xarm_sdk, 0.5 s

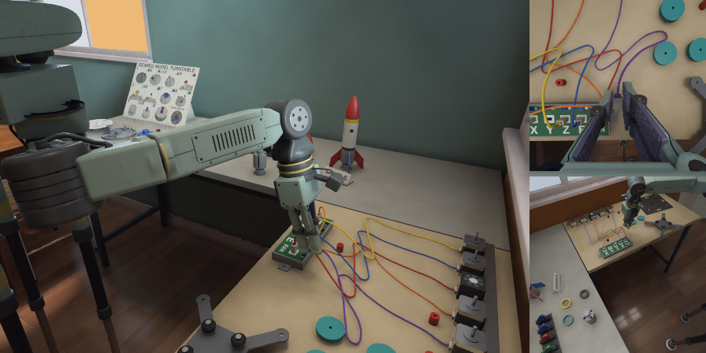R 774 -53 97, 25 -10 -96, -37 -93 0, 14. Base. Camera 766 -619 502, -14 89 -43, 99 16 1
arm.set_servo_cartesian([773.9, -52.8, 97.1, -179.9, -15.7, -21.7])
arm.set_gripper_position(98)
base.move(0.0, 0.0, 0.0)

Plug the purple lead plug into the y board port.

arm.set_servo_cartesian([771.6, 0.8, 129.4, -180.0, -37.2, -21.2])
arm.set_gripper_position(0)
base.move(0.1, -0.1, 0.0)
